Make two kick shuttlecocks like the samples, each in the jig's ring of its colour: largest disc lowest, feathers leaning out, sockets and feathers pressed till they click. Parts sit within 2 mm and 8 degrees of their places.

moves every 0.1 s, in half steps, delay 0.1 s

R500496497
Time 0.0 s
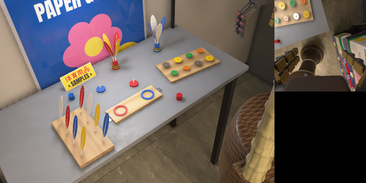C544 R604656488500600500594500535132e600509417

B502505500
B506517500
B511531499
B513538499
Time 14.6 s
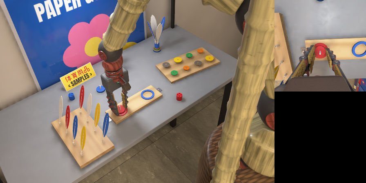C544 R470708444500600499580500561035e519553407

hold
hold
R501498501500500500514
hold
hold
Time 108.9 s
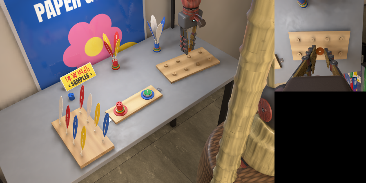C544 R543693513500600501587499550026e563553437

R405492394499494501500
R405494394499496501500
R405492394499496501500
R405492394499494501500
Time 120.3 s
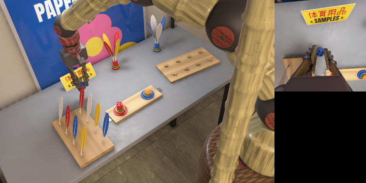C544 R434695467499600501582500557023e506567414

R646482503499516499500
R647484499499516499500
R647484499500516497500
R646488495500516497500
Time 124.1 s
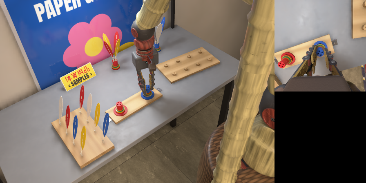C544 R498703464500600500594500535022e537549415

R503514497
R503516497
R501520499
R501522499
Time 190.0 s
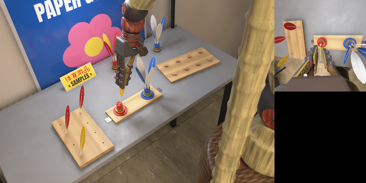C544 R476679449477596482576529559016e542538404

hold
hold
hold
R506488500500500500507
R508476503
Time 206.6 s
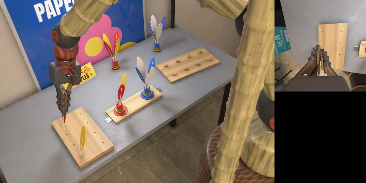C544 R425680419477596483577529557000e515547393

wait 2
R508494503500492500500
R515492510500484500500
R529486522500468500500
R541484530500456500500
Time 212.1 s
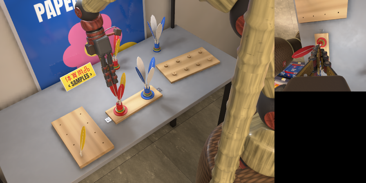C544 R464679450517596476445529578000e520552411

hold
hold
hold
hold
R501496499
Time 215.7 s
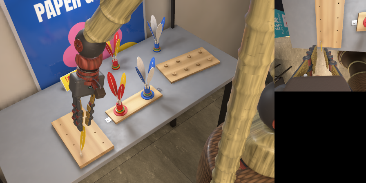C544 R447674397476596482577530557022e532533380

R492542491503500500500
R489550489
R489548489501500501478
R494538491
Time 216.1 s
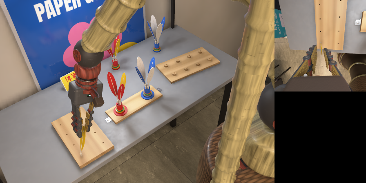C544 R444682396477596483577529557022e527537381

R497522494
R500508497
hold
hold
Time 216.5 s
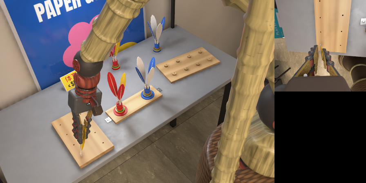C544 R443688395476596483577529557008e523541382

hold
R501492499
R503486497
R503476497
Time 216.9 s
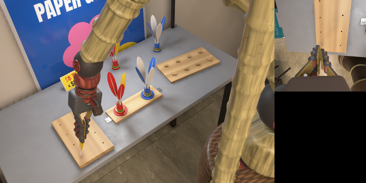C544 R443688395476596483577529557000e523541382

R504470499
R503466500
R503468500
R501474499
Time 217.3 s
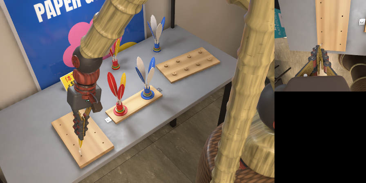C544 R443683395476596483577529557000e526538381

R503482497
hold
R503494500
R503496500
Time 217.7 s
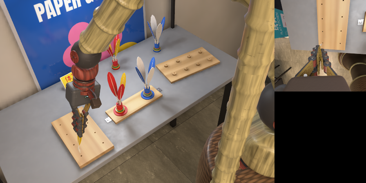C544 R443680394476596483577529557000e527536380

hold
hold
R504496501500494500500
R504496504500482500500
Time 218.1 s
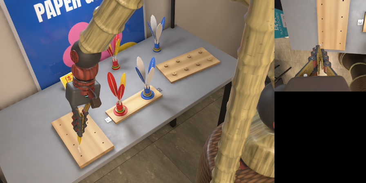C544 R443680395476596483577529557000e527536380

R505496514500466500500
R508496520500450500500
R510494527500436500500
R511494528500428500500
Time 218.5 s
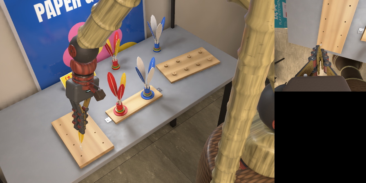C544 R444680398482596477559529575000e526538383

R511494531500424500500
R511496531501422499500
R511494531501422499500
R512494530501422499500
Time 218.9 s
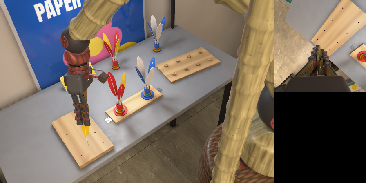C544 R445679404496596471513529595000e521542389

R514492531500422500500
R514492531500422500500
R512490533500424500500
R511486534501422501500
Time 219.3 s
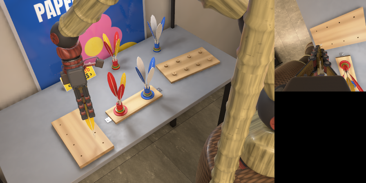C544 R447678411511595473463530588000e516547392

R514486534503422500500
R514484534501422499500
R514484534501422499500
R512484536500422500500
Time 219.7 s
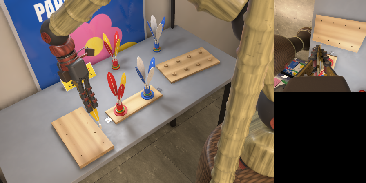C544 R450676418524596482423530556000e512549393

R514486537500422500500
R514486534500422500500
R515484536501422501500
R518480536503424500500
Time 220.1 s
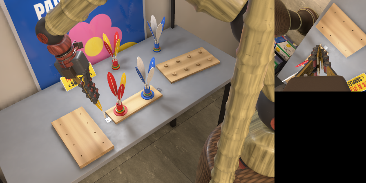C544 R452674425529596497405530508000e512549392

R531476540503424500500
R540476542500428500500
R548480540500440500500
R545486535500454500500
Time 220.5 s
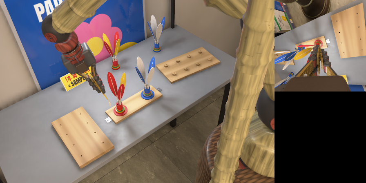C544 R457670434527596512413529461000e517544389

R531496520501470499500
R517502509501484499500
R507504502
hold
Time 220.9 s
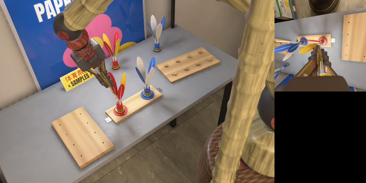C544 R463670438524596517422530445000e522540389

hold
hold
hold
hold
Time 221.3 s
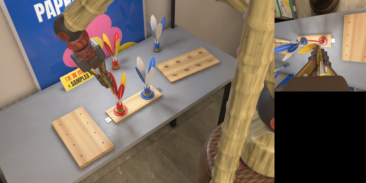C544 R463670438524595517422530445000e522540389

R503508500
R501520501
R504522501
R503514500500500503500
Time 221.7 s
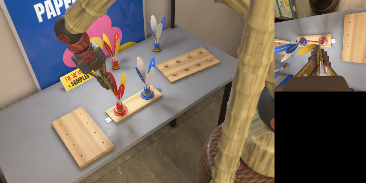C544 R463673438525595517422530445000e521541389

R506504497
hold
hold
hold
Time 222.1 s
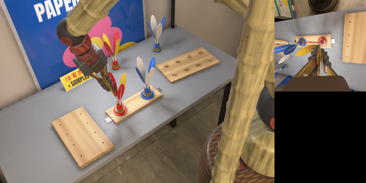C544 R463675438523596517421529445000e521542390

hold
R503500500
R503502500
R504506499
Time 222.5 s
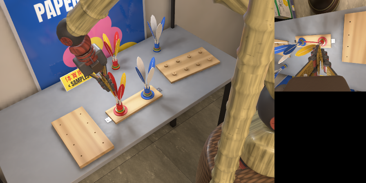C544 R463675438524596517421529445000e521542390

R501508499
R503510497
R501510499500498500500
R504508499
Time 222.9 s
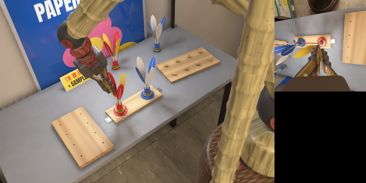C544 R463678438524596517421529445000e520543390

R503508500
R503508500
R503512500
R503514500
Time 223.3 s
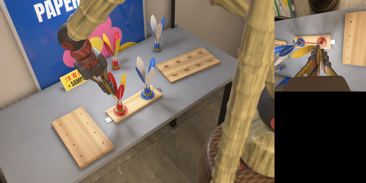C544 R463679438524596517422529445000e519544391

R504520499
R503498500500500500500
hold
hold
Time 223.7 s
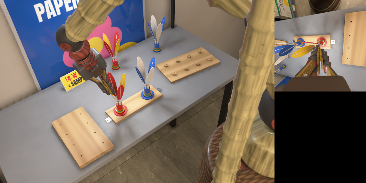C544 R462679438525595517422530445000e518545391

R506498500
hold
hold
R504498499
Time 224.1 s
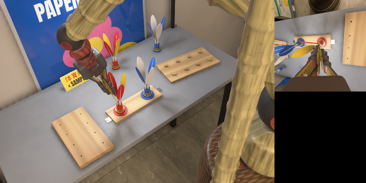C544 R463679438525595516422530445000e518545391

R503498500501502501500
R501498501501506501500
R500498503501514501500
R497498506501522501500
R497498508501530501500
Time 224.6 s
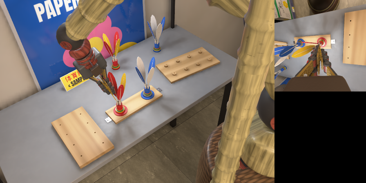C544 R463679438525595515420530448000e518545391

R498498510501536501500
R498498513503540503500
R498498513503540503500
R501498513503540503500
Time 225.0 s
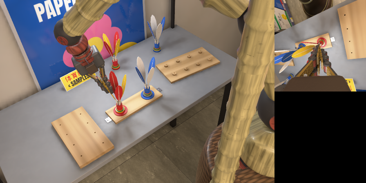C544 R462679440528595509410530468000e516547395

R501498513503540503500
R501498513504542501500
R501498513503542500500
R504498513503540500500
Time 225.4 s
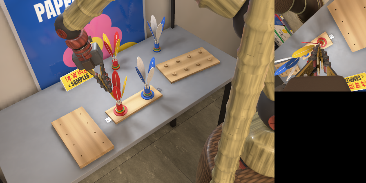C544 R461679443529596501405529494000e515550399

R506498511501540501500
R507498513501540501500
R508498511503542500500
R508498511503542500500
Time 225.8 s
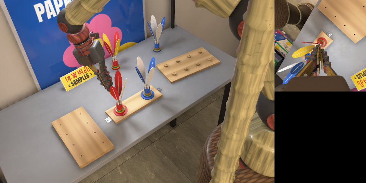C544 R461679445529595492407530520000e515552403

R508498511503542500500
R510498510503540500500
R510498510503540500500
R511498509503540500500
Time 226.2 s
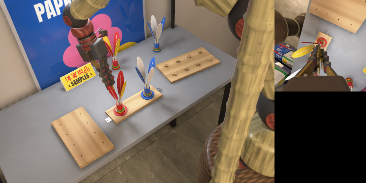C544 R462679447525595485416530546000e516553407

R513498510503542500500
R513498507501540499500
R513498507501534499500
R510498504501526499500
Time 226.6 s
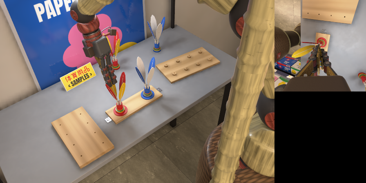C544 R464679449520596478432529567000e518552410

R508498503503520497500
R507498502503512497500
hold
hold
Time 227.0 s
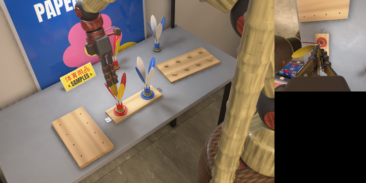C544 R464679450517595476443530576000e520552411

hold
R504496499500500500500
hold
hold
hold
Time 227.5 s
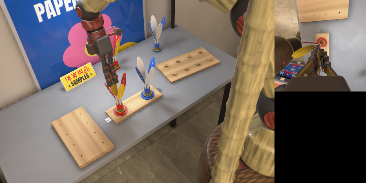C544 R465679450517595475443530577000e520552411

R501496499500500500510
R501496499500500500509
hold
hold
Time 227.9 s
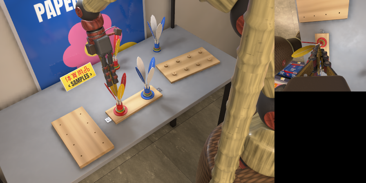C544 R464679450517595475443530577000e520552411

hold
hold
hold
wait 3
R503488500503500500500
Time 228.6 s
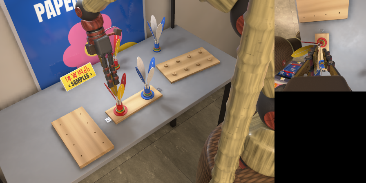C544 R464679450517595475443530577015e520552411

R503476503
R498454507
R498436510503500500540
R507422504506500503540
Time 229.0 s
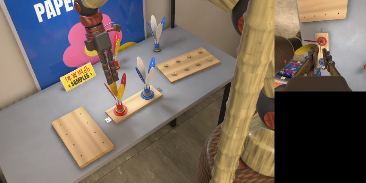C544 R464673451517596476443529577015e521550410

R521416490507500504540
R541414474511500509540
R557418461514500512540
R566428456517500512540
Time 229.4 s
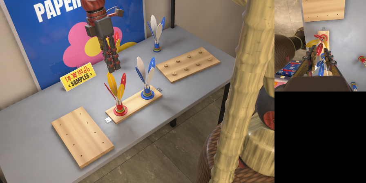C544 R469658449513598483442521579027e529540403

R560440458515500510540
R544456471510498507540
R529474481506498503540
R513486493501500501540
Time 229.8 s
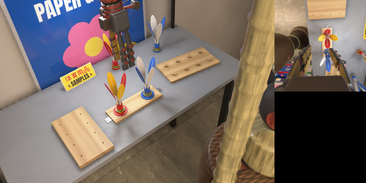C544 R479647442506600492440509580063e546527389

R504494496500500500533
hold
hold
hold
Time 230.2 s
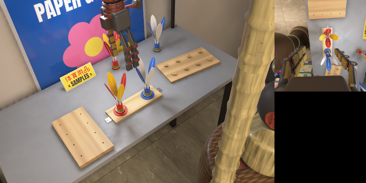C544 R480646441505600493440509580098e548526387

hold
hold
hold
hold
